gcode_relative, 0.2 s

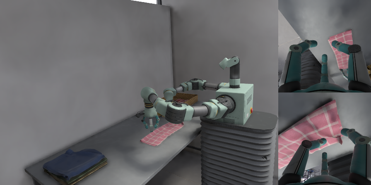R 502 -8 832, -15 -4 -99, -87 -48 15, 62, tips 0 -2 144, 49 28 147, -50 29 147. L 424 424 950, 4 -8 -100, 99 14 3, 46, tips 0 31 147, 27 -16 147, -27 -16 147. Base. Camera -318 1409 1492, 62 -75 -24, -78 -62 -8

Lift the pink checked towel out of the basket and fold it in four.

T1 G91 G1 X0.2 Y1.3 Z-6.7 A0.0 B0.0 C0.0 S61.9
T2 G91 G1 X0.0 Y0.0 Z0.0 A0.0 B0.0 C0.0 S46.2
